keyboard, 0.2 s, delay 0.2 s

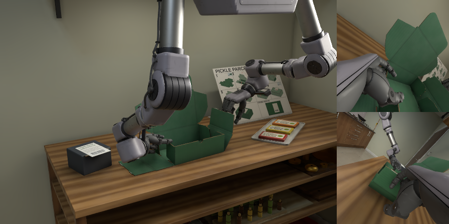R 254 424 1368, -29 94 -18, -80 -34 -49, 25, tips 15 19 124, 23 75 125, 5 44 74, -11 41 66, -27 37 60. L -26 451 1212, 83 22 51, 54 -10 -84, 26, tips 19 -17 125, 23 -73 126, 5 -43 72, -11 -41 63, -27 -38 57. Base. Camera 525, -1 27 96, 100 3 0

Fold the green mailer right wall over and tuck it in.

L> x3 index -1 -1 0
